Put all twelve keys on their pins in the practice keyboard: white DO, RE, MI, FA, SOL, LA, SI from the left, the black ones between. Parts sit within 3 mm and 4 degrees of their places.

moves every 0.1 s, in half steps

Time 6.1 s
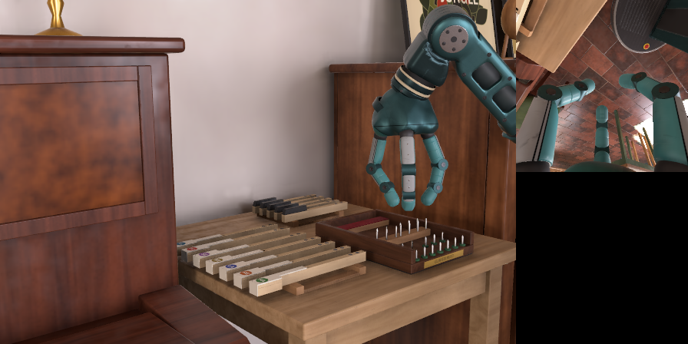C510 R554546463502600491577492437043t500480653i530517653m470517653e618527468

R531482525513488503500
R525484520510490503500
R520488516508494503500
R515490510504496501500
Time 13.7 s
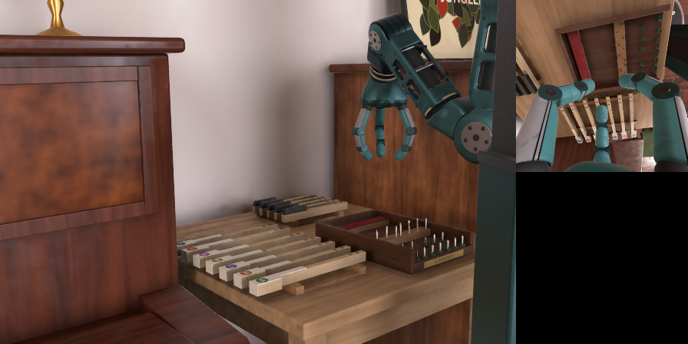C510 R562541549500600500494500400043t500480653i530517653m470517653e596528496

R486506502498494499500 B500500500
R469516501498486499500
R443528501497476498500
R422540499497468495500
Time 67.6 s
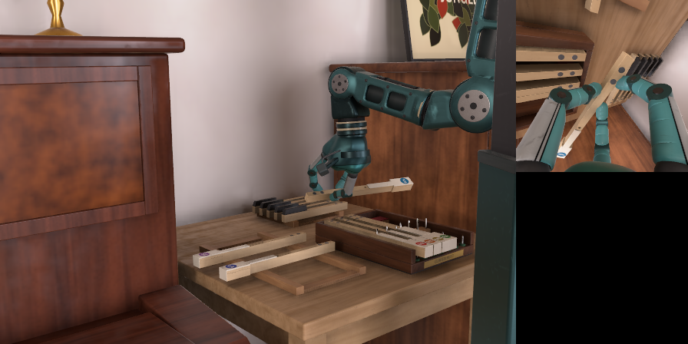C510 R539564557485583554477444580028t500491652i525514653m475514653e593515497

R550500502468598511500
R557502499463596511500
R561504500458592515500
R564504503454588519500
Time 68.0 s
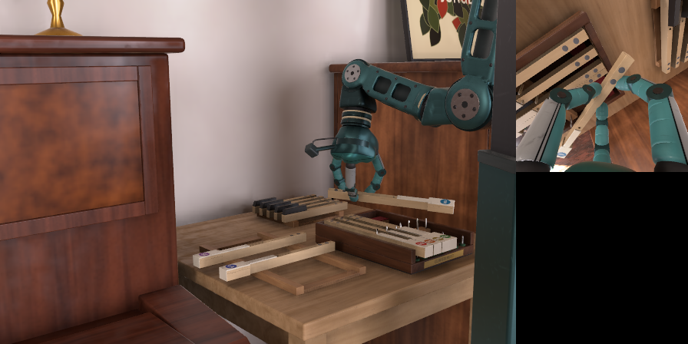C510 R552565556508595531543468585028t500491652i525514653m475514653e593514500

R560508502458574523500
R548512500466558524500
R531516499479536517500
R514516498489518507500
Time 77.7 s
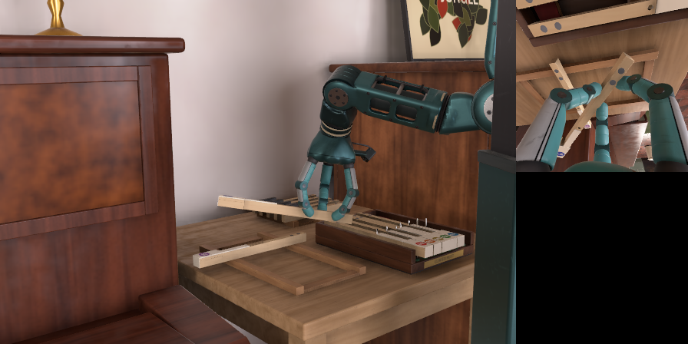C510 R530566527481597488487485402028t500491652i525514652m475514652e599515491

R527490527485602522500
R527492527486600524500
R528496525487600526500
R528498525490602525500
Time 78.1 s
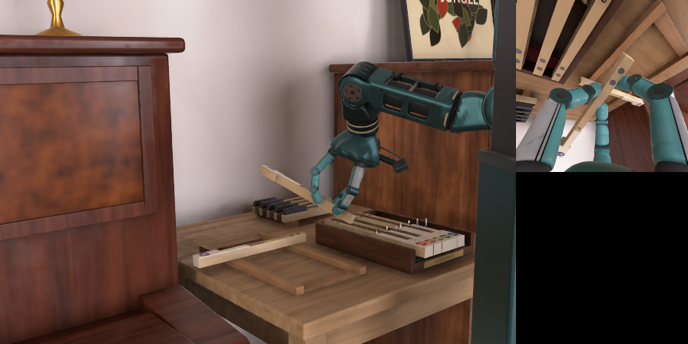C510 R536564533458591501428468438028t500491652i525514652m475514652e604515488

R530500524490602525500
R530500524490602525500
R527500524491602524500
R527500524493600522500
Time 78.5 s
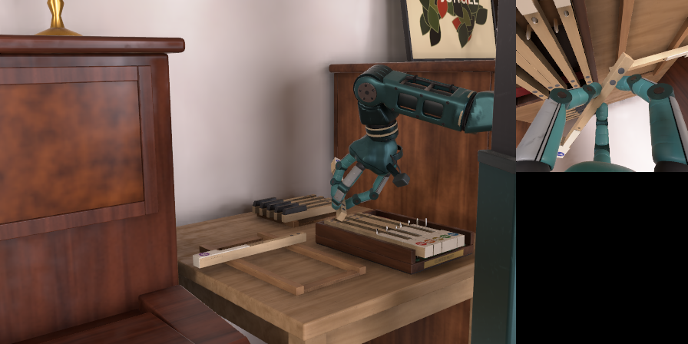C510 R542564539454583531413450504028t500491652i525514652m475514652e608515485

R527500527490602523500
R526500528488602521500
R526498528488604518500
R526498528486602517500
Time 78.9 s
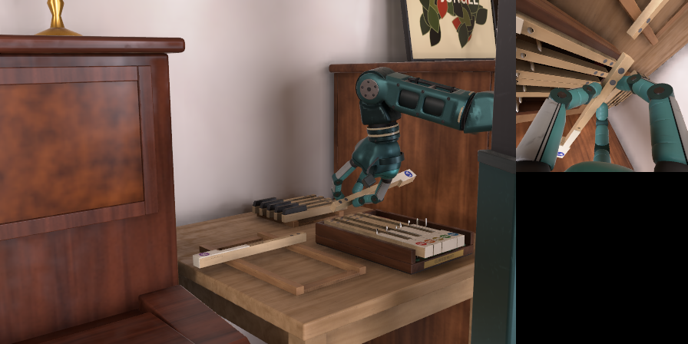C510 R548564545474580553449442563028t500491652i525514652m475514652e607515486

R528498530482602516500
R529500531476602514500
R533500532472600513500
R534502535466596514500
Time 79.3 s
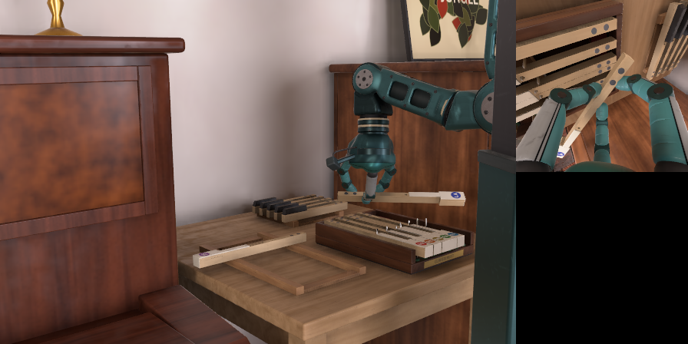C510 R556564551504588548514452587028t500491652i525514652m475514652e600515491

R538504536458592518500
R543506536454584522500
R541508535458568528500
R536510529468550528500
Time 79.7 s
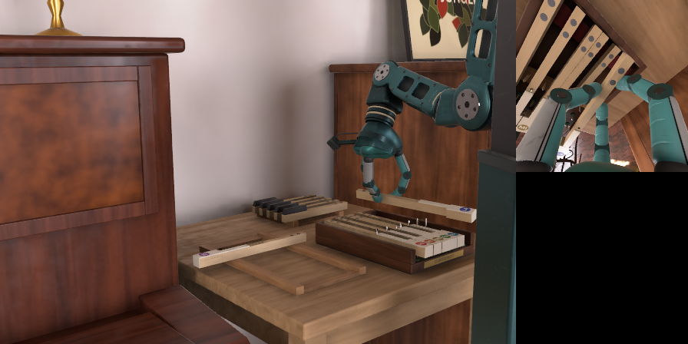C510 R564566557507599513570486570028t500491652i525514652m475514652e597515501

R523514519481530518500
R511514509491512508500
R502510501498504503500
hold
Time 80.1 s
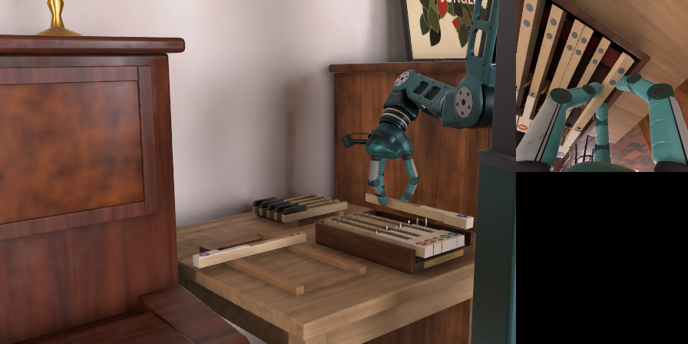C510 R567569559499600503580499560028t500491652i525514652m475514652e598514504

hold
hold
R503506500
R500512500500500497500
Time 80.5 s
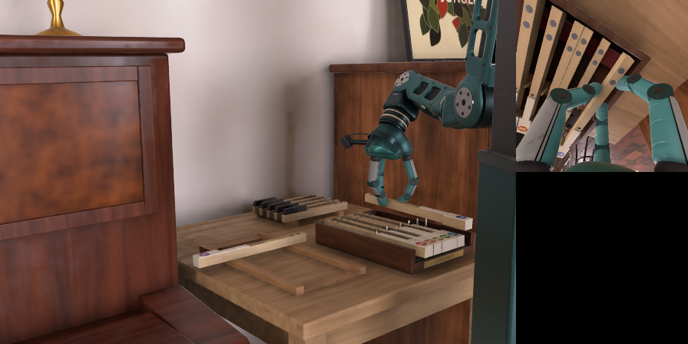C510 R567569559499600503580499560028t500491652i525514652m475514652e598514504

R500514500
R500512500
R500512500502500501500
R501512498
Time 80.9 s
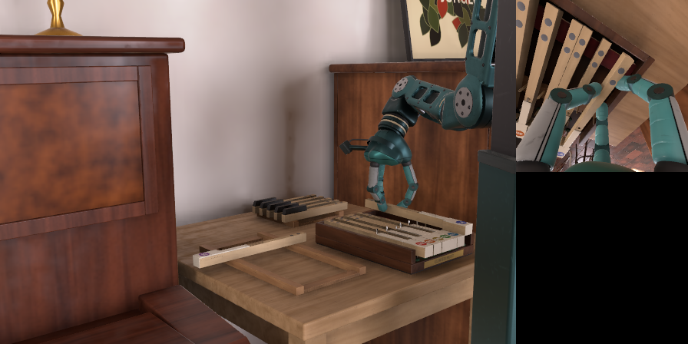C510 R567572559500600503580498560028t500491652i525514652m475514652e597514504

R501510498503500502500
R501508498505500504500
hold
hold
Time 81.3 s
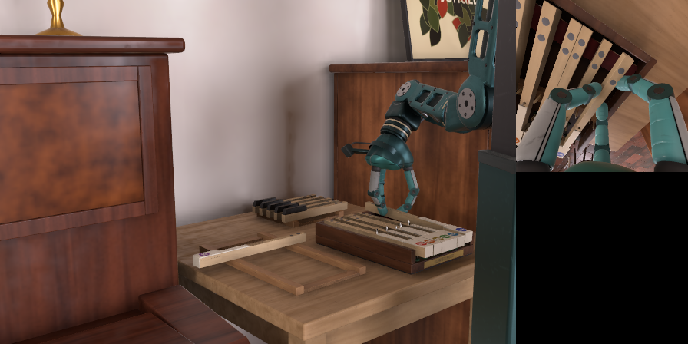C510 R567574559498600506580499560028t500491652i525514652m475514652e598515502

hold
Rt500496499i505503500m495503500
Ri504502499m496502499
Rt500496499
Rt500496499i505503500m495503500
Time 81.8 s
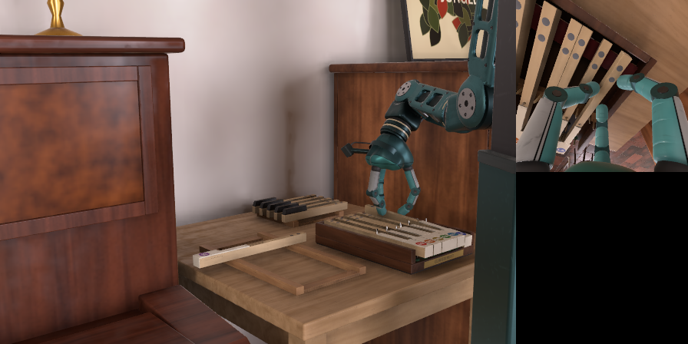C510 R567574559498600506580498560035t500487651i528516652m472516652e598515502

Rt500493501i503502501m497502501
Ri501501501m499501501
hold
hold
hold
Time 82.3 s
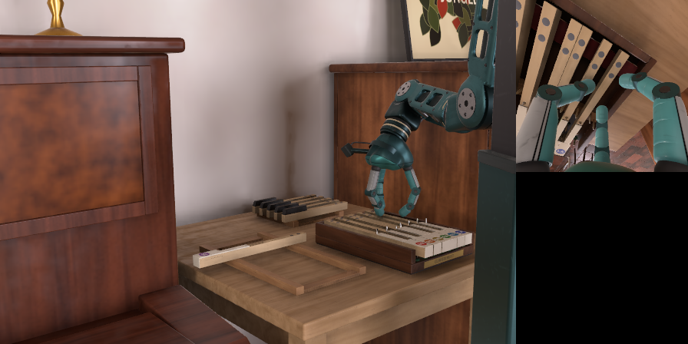C510 R567574559498600506580498560043t500480652i530517652m470517653e598515502

R500490500502498501500
R498480499504494501500
R491476495512480502500
R481476492522460505500
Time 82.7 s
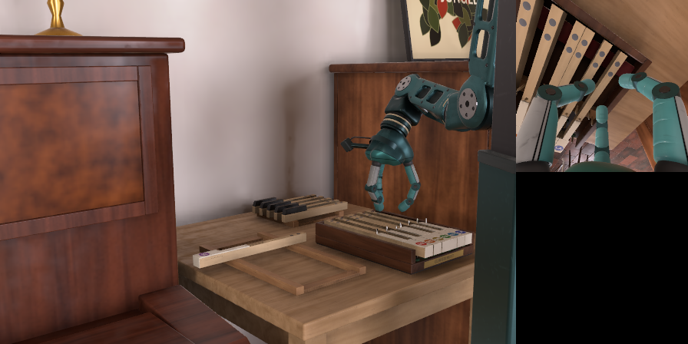C510 R567570559497599510576496565043t500480652i530517652m470517653e598515501

R469482488535436507500
R460488483544416509500
R455492479548408507500
R457494481548406507500
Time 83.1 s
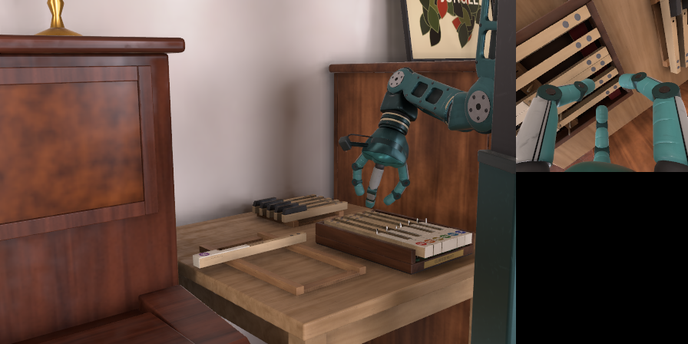C510 R558567557480592533531474592043t500480652i530517652m470517653e600515493

R457494483546404506500
R456494485546404503500
R458494485546404501500
R460496486544402499500
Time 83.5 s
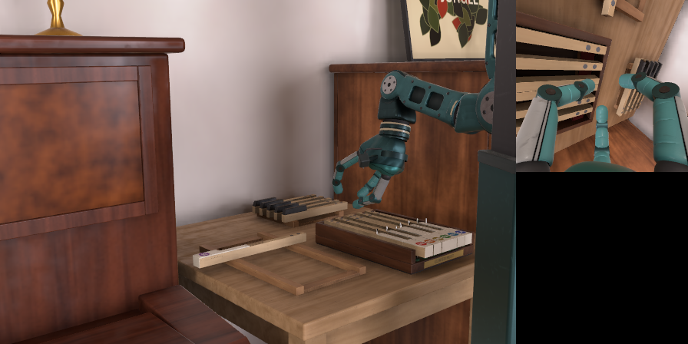C510 R548566554452579538468444577043t500480652i530517652m470517653e602515488

R460496486542400498500
R460498486541400494500
R461498484540400491500
R461500484540400488500
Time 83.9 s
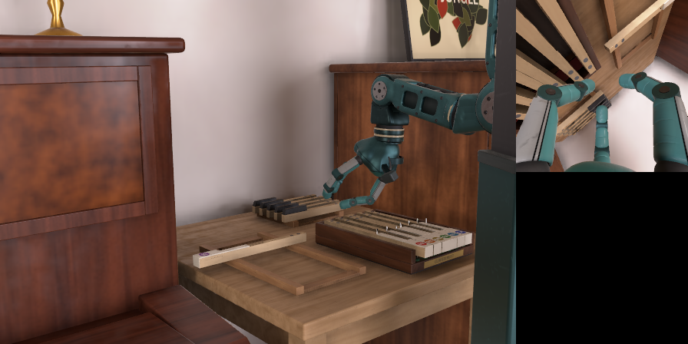C510 R539565550434573517429432517043t500480652i530517652m470517653e602515489

R462502487538402487500
R462502487538402484500
R463504486538404482500
R462504487539404480500
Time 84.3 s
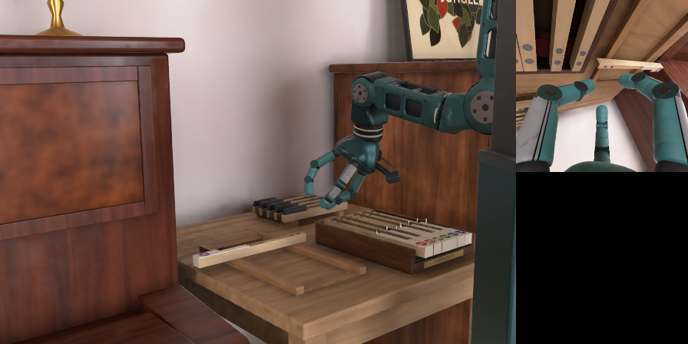C510 R531566547441580492435446447043t500480652i530517652m470517653e598515494

R462506487539402477500
R463508486540404476500
R463510486537404476500
R461512484536404475500
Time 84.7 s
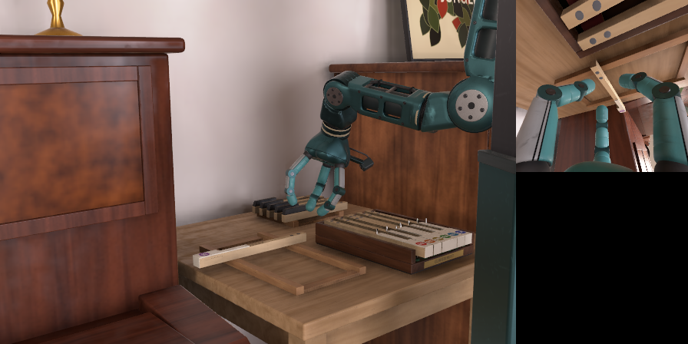C510 R523568544468593482484476404043t500480652i530517652m470517653e591515497

R460514483538404474500
R461516482537408476500
R466520485529420480500
R473522489522438485500
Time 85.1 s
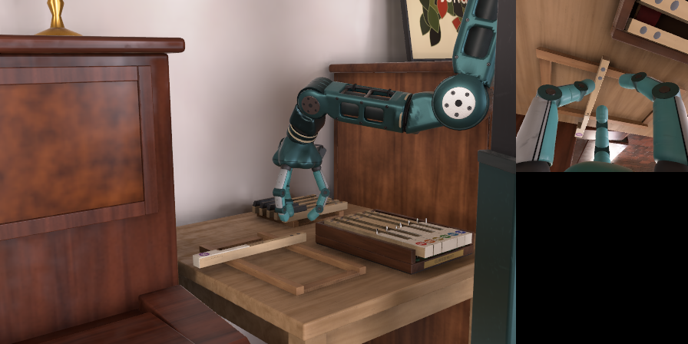C510 R516572542496600494546497411043t500480652i530517652m470517653e585514499

R485522493513464493500
R495518496507486498500
R500510500
hold
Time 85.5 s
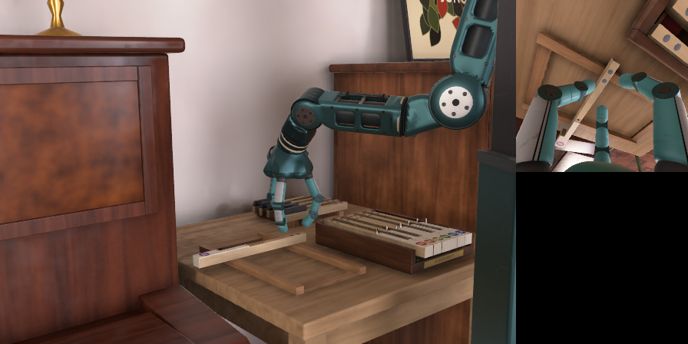C510 R514575541500600500560500420043t500480652i530517652m470517653e584513498

hold
hold
R500516500
R500530500
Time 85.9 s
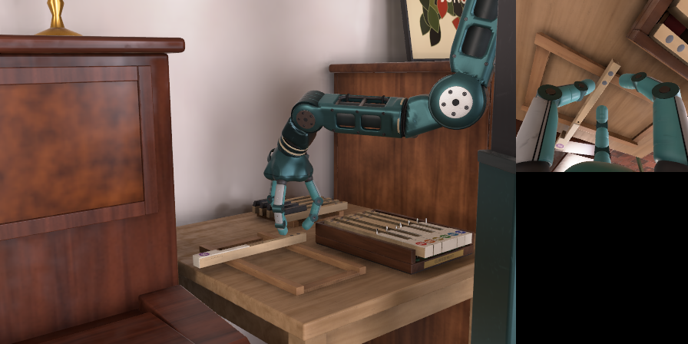C510 R514578541500600500560500420043t500480652i530517652m470517653e584513498

R500530500
R500522500
R500516500
R500512500
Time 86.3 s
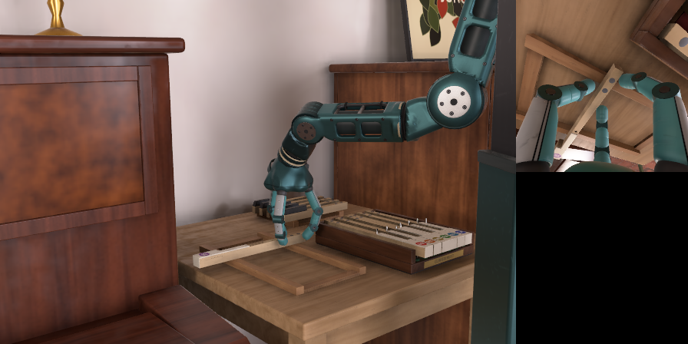C510 R514582541500600500560500420043t500480652i530517652m470517653e583513499

hold
R500502500
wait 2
R500500500t500505500i495497500m505497500
hold
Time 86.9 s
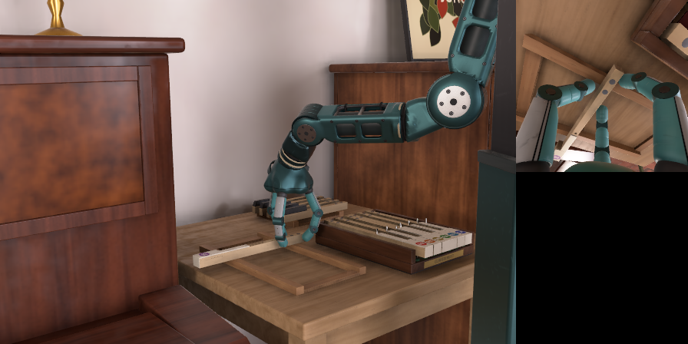C510 R514583541500600500560500420041t500481652i529517653m471517653e583513499

Rt500505500i495497500m505497500
Rt500506500i497498500m503498500
Rt500506499
Rt500507499
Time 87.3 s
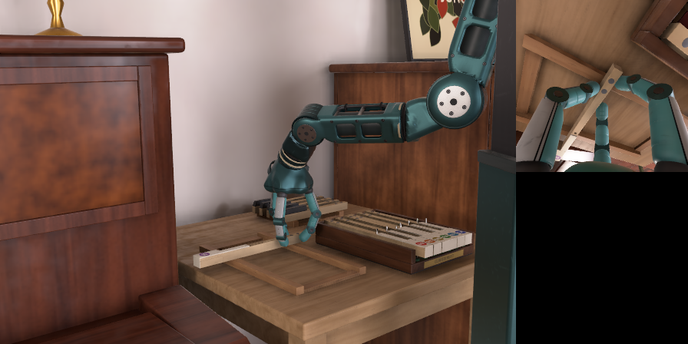C510 R514583541500600500560500420030t500488653i524514653m475514653e583513499

Rt500508498i499499500m502499500
Rm504498499
Rt500509497i497498499m505497498
Rt500510496i496498499m506496498
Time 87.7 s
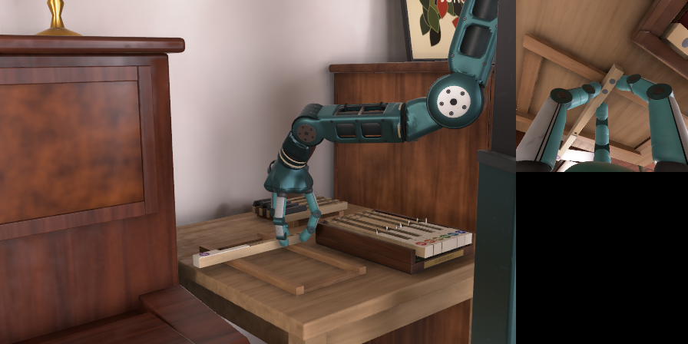C510 R514583541500600500560500420028t500490653i525514653m475514653e583513499

Rt500512494i495497498m507496497
Rt500514492i494497498m508496497
R500498500
R500488500
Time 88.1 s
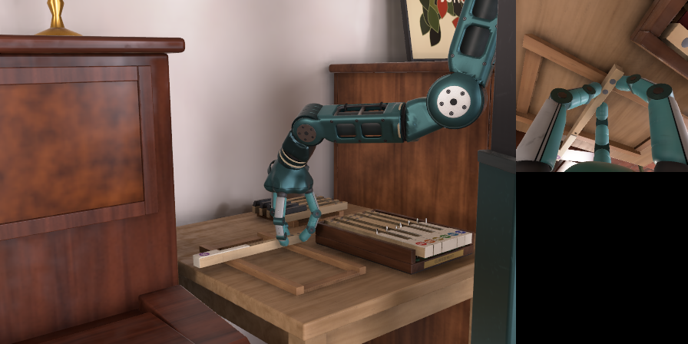C510 R514582541500600500560500420027t500491653i524514653m476514653e583513499

R500474500
R503454500497504500500
R508440503496512502500
R518444509489534507500
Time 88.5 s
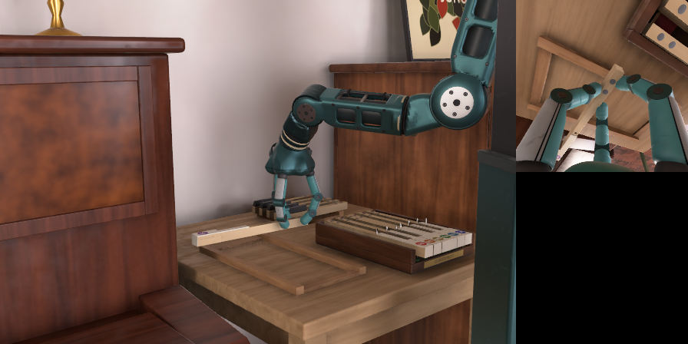C510 R515572541498600498554499416027t500491653i524514653m476514653e584513498

R527458514481558511500
R535472517478580515500
R537482522476594517500
R538488523478600521500
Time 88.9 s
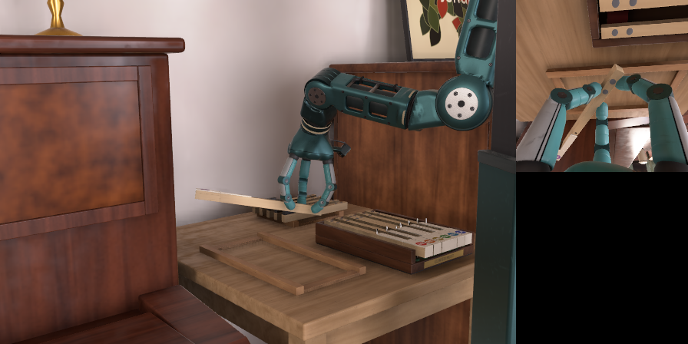C510 R522567545481597488497487401027t500491653i524514653m476514653e587514498

R537488522478600524500
R536492519482600526500
R535494517483602525500
R535498517484602526500
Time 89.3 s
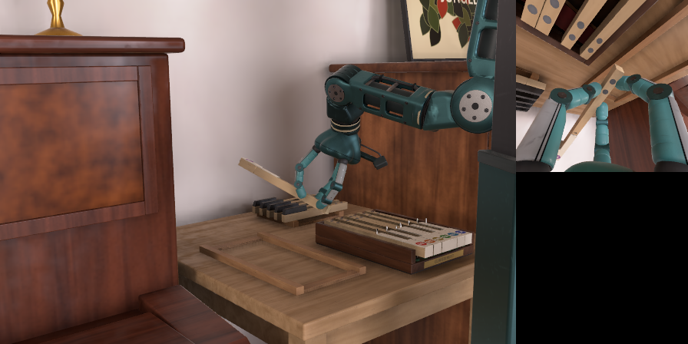C510 R529565549456590500435469431027t500491653i524514653m476514653e593515496

R533498519486600527500
R535500517487600526500
R535500517487602526500
R534500515488602524500
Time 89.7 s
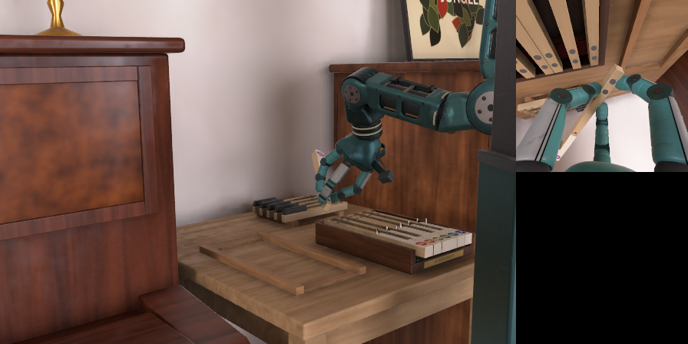C510 R536565553450581529414449494027t500491653i524514653m476514653e599515492

R536500516488602524500
R533500519488602521500
R535500520487602520500
R534500522485602519500
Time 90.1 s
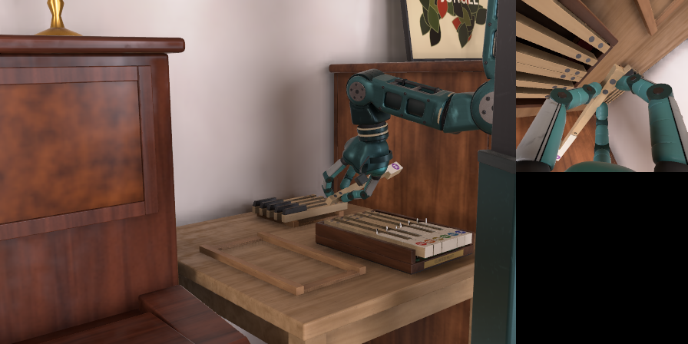C510 R545564557470578554443440556027t500491653i524514653m476514653e600515491

R534498522483604518500
R537498522482602513500
R538498523477602513500
R541500525472600513500
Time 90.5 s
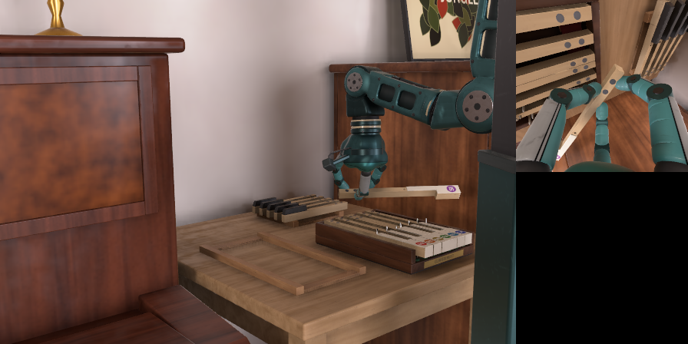C510 R553564562503585552506448585027t500491653i524514653m476514653e596515496

R546500526465596515500
R551502526457590522500
R557504525453584527500
R557506522456568529500
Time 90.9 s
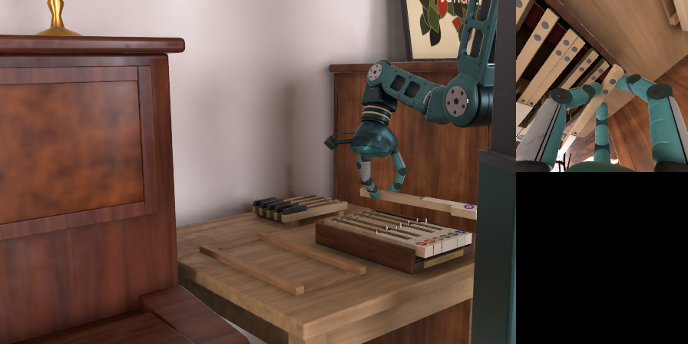C510 R565566566510598517566481572027t500491653i524514653m476514653e594514506

R547508517463550530500
R530512511478528521500
R513514503491512511500
R503508500
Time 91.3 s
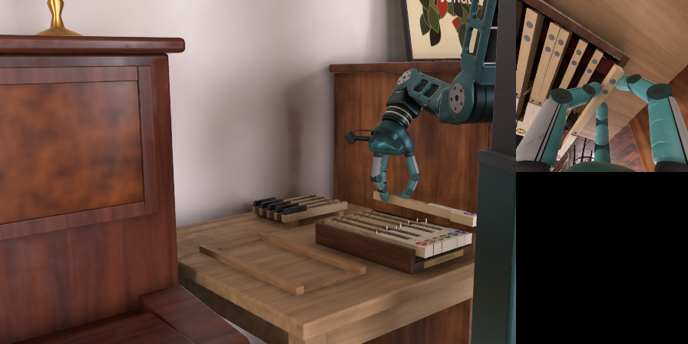C510 R570568567498600503580500560027t500491653i524514653m476514653e597513511

hold
R500500500
hold
R500502500
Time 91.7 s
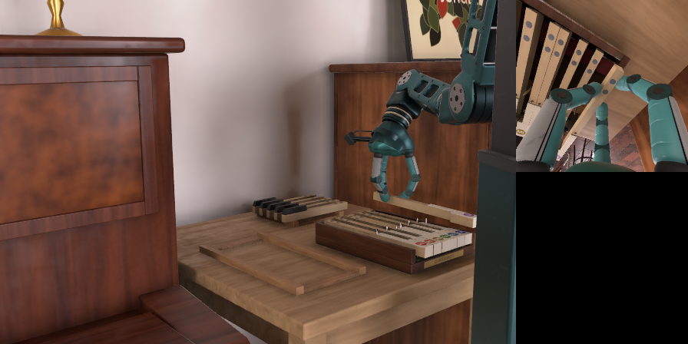C510 R570568567498600503580500560027t500491653i524514653m476514653e597513511

R500506500500500497500
R500512500
R500514500
R500512500
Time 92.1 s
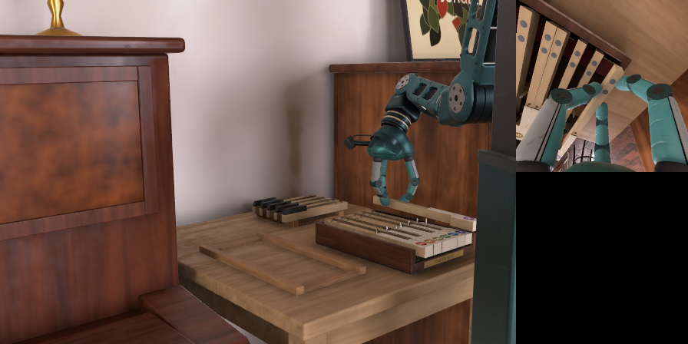C510 R570571567499600503580499560027t500491653i524514653m476514653e597513511

R500512500
R501512498503500500500
R501510498504500501500
R501510498505500504500
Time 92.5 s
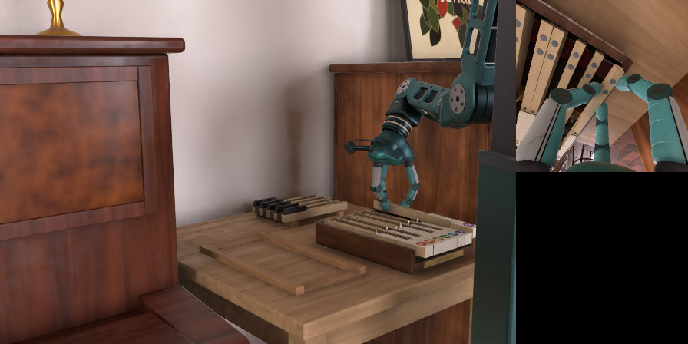C510 R570573567499600505580498560027t500491653i525514653m476514653e597513510

hold
hold
hold
Rt500496499i505503500m495503500
R500500500i504502499m496502499
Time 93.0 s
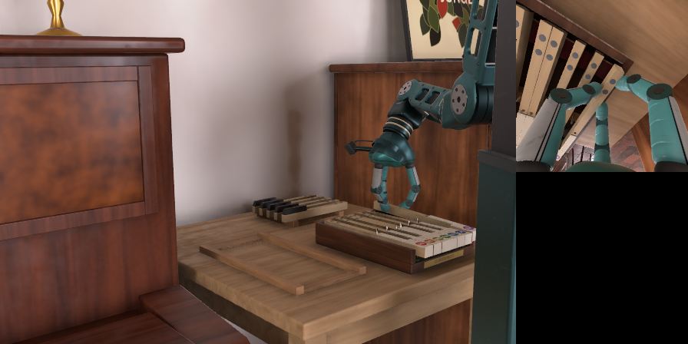C510 R570574567498600506580499560029t500490653i525514653m475514653e597513509

Rt500496499
Rt500496499i505503500m495503500
Rt500494500i503502501m497502501
Rt500494501i502501501m498501501
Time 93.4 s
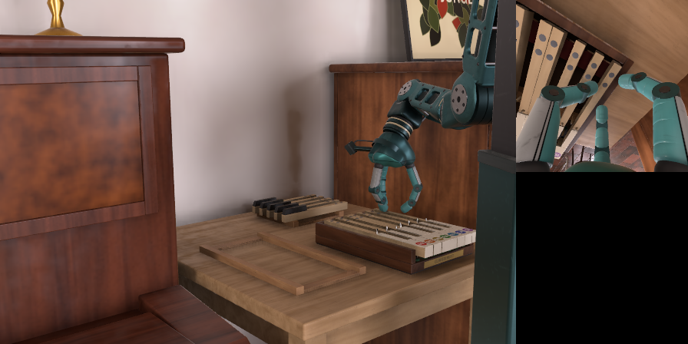C510 R570574567498600506580499560041t500484651i530518652m470517652e597513509

hold
Rt500499501
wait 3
R499492502
R496480505500502500500
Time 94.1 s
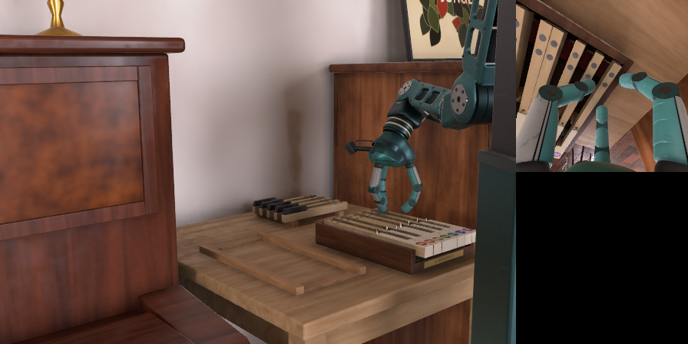C510 R570573567498600506580499560044t500480653i531518653m469518653e597513509

R488464518500508497500
R477454533498516493500
R460450553496528489500
R448452568494538485500
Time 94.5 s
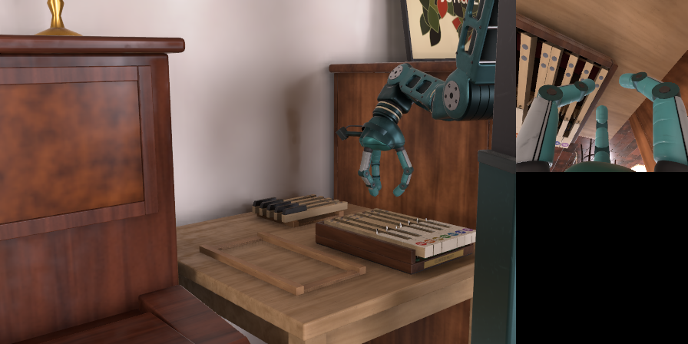C510 R566564574503600504586496550044t500480653i531518653m469518653e595511516

R442452576494546485500
R440450575497550485500
R440450575498554486500
R440448575500558490500
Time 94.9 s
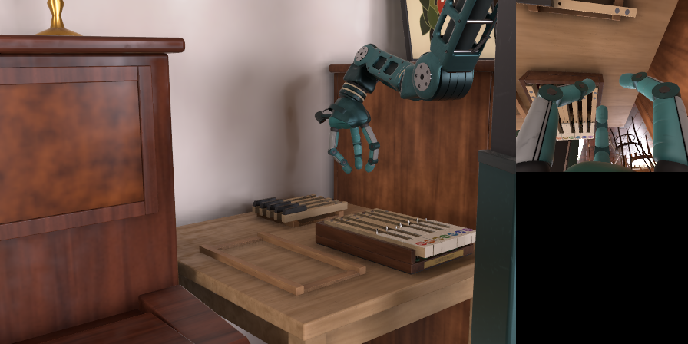C510 R554554590515599497598486516044t500480653i531518653m469518653e585502533

R443448575502562494500
R443450575505562497500
R443450575506562499500
R443448575509560502500
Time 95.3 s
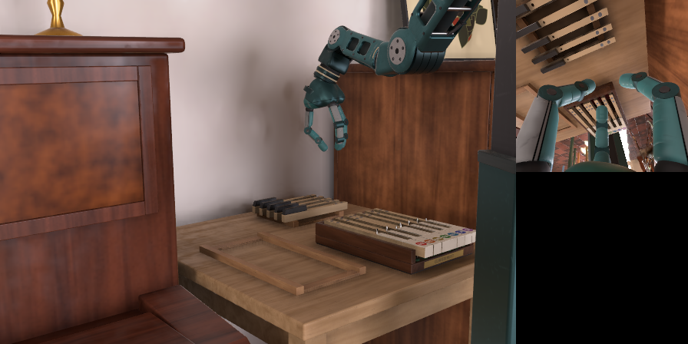C510 R542543607516598491594482471044t500480653i531518653m469518653e576489546

R443448575512560504500
R444448573514560508500
R447450570514554511500
R450456565514548514500
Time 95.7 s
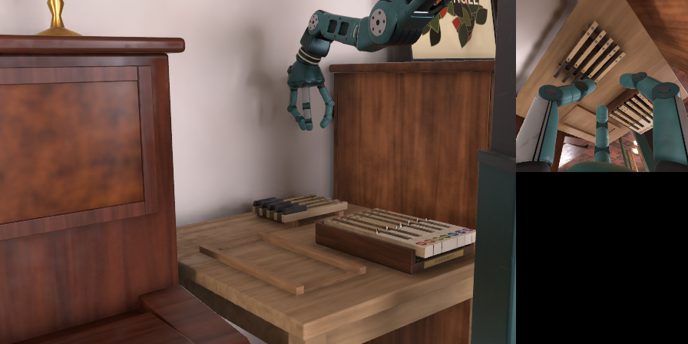C510 R529531624506600495571492430044t500480653i531518653m469518653e567472557

R463466550513536513500
R478478531510522510500
R490490515506510505500
hold
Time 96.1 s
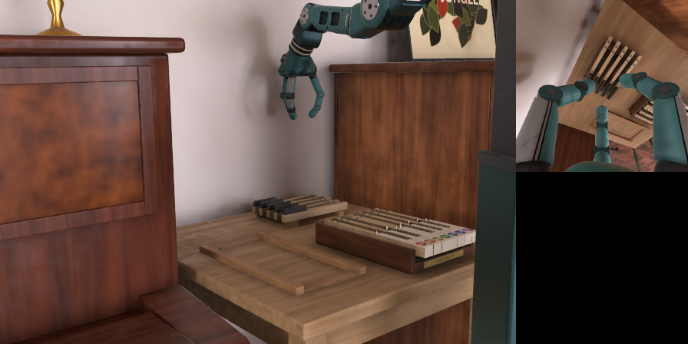C510 R525527631500600500560500420044t500480653i531518653m469518653e566469558

R500500500500500500500
hold
hold
hold
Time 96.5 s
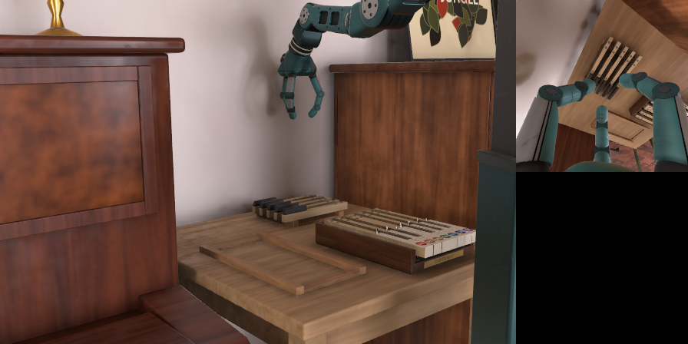C510 R525527631500600500560500420044t500480653i531518653m469518653e566468558

R500506500
R500516500e501516498
R500528500e501532498
R501540498e501544498
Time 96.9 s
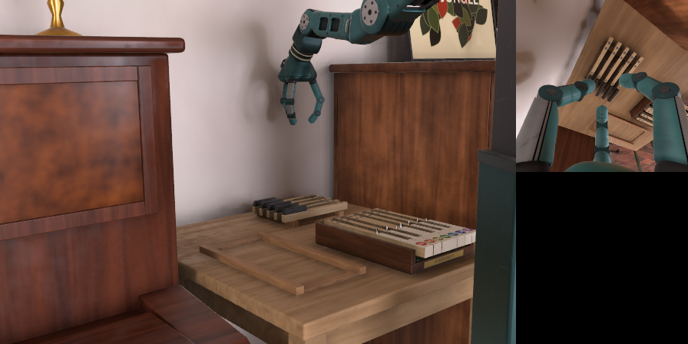C510 R525531630500600500560500420044t500480653i531518653m469518653e566472558

R500546500e500544500
R500554500e500544500
R500552500e500542500
R500546500e500542500
